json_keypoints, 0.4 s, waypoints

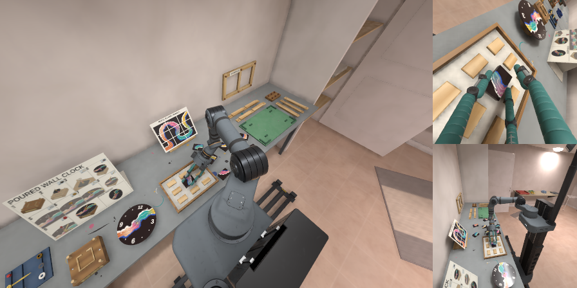R 436 -18 50, 1 76 -66, 2 66 76, 60. Base. Head -41 52. Camera -3 119 950, 47 -41 -78, -65 -76 0
{"arm": {"points": [433.8, -109.0, 128.4, 434.8, -44.6, 19.6, 436.2, 7.8, 80.0]}, "base": [0.0, 0.0, 0.000], "head": [-0.714, 0.901]}

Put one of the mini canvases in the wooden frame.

{"arm": {"points": [433.6, -108.6, 120.7, 434.7, -43.5, 12.8, 436.1, 7.1, 70.8]}, "head": [-0.711, 0.901]}
